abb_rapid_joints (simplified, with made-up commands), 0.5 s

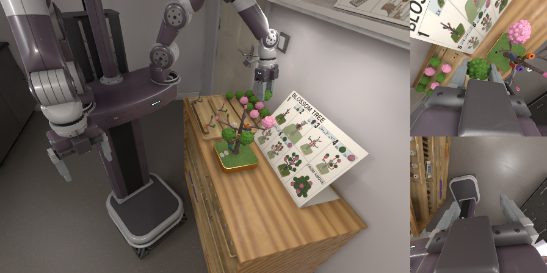R joints 15 -1 21 124 0 36 -14, 324 -257 268, 0 0 -100, 0 -100 0, 94. L joints 39 22 13 99 12 37 -51, 419 443 272, 22 1 -98, -5 -100 -3, 49. Torso joints 771. Base. Camera 788 -317 701, -52 56 -65, 70 71 6
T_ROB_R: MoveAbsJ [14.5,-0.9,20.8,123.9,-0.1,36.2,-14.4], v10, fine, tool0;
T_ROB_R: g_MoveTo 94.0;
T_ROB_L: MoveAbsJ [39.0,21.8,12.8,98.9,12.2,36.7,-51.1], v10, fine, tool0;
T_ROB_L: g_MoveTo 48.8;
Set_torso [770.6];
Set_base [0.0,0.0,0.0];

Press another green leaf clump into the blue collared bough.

T_ROB_R: MoveAbsJ [14.6,-0.9,20.8,124.0,0.0,36.2,-14.6], v10, fine, tool0;
T_ROB_L: MoveAbsJ [31.7,19.6,12.0,99.7,10.8,38.6,-44.6], v150, fine, tool0;
T_ROB_L: g_MoveTo 39.0;
